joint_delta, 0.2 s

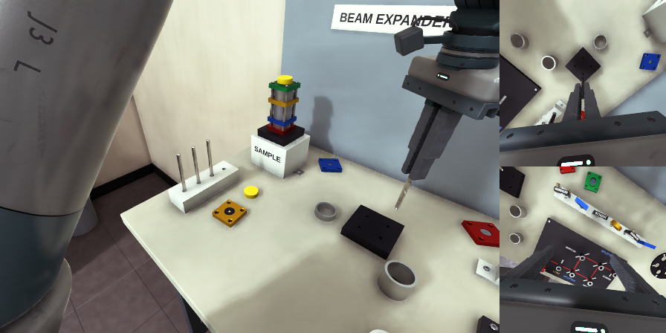R joints 6 134 21 117 141 -90 34, 365 -374 239, 0 0 -100, 0 -100 0, 128. L joints 148 -10 -138 81 -15 69 -11, 546 -93 161, 0 0 -100, 84 54 0, 7. Torso joints 514. Base. Head 23 35. Camera 135 32 397, 76 32 -57, 39 -92 0

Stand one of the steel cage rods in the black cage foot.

R499501501499501500500500 L478506510524471469521493 B500500500
